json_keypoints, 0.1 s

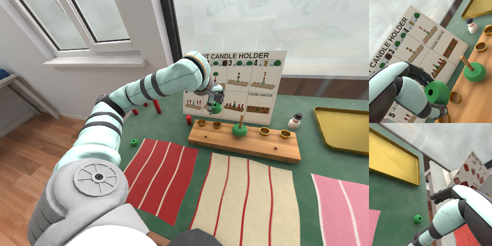R 610 -400 162, 0 0 -100, 97 -26 0, 81, tips 13 -10 103, 18 89 104, 3 90 105. L 511 267 178, -1 0 -100, -100 -4 1, 44, tips 13 -9 104, 17 -66 105, 3 -66 105. Base. Head 42 36. Camera 183 59 511, 44 54 -72, 65 -74 -16
{"right": {"points": [610.2, -399.7, 281.5, 561.9, -387.0, 161.4, 659.0, -413.3, 161.7], "thumb": [12.6, -10.4, 103.3], "index": [17.8, 89.0, 104.3], "middle": [3.4, 89.6, 105.3]}, "left": {"points": [512.4, 267.2, 297.6, 479.2, 266.1, 177.9, 543.2, 268.8, 177.3], "thumb": [12.7, -9.4, 104.4], "index": [17.4, -66.1, 105.1], "middle": [3.0, -66.0, 105.0]}, "base": [0.0, 0.0, 0.000], "head": [0.733, 0.630]}

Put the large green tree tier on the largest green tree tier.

{"right": {"points": [610.4, -400.0, 281.3, 562.1, -387.2, 161.2, 659.2, -413.4, 161.4], "thumb": [12.6, -10.3, 103.3]}, "left": {"points": [534.3, 226.8, 297.6, 509.4, 225.9, 177.6, 558.9, 227.2, 177.6], "thumb": [13.5, -23.3, 103.1], "index": [17.0, -56.2, 103.6], "middle": [3.4, -61.3, 104.2]}, "base": [0.1, 0.0, 0.000]}
